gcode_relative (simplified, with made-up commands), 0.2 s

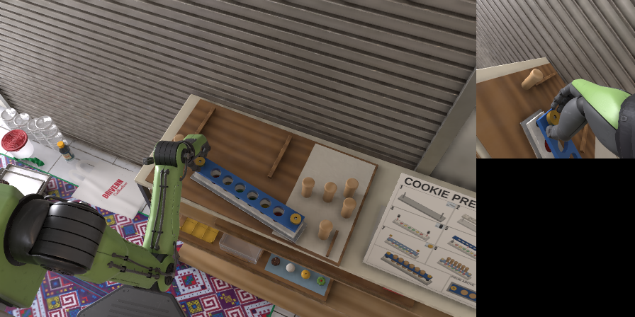R 495 -234 97, 1 -21 -98, 100 4 0, 36, tips 15 22 124, 24 73 126, 6 72 125, -10 40 66. Base. Camera -133 -541 1210, 50 15 -85, 22 -97 -4

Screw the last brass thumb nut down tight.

G91 G1 X0.0 Y0.2 Z-0.5 A-4.3 B-0.2 C6.3 S36.4
